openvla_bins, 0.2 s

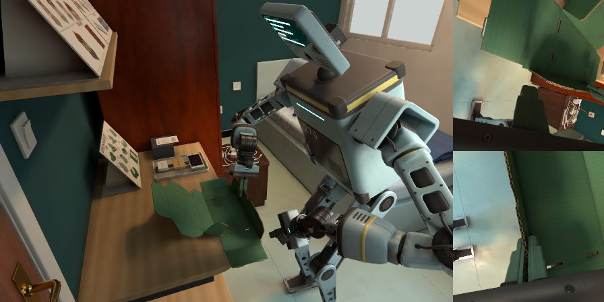R 61 175 1157, -11 99 6, -93 -8 -37, 3. L 159 282 954, -49 40 78, -25 -92 31, 0. Base. Camera 1517, -3 -87 -49

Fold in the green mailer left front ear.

128 128 128 128 128 128 1 115 119 139 128 128 128 1 128 128 128
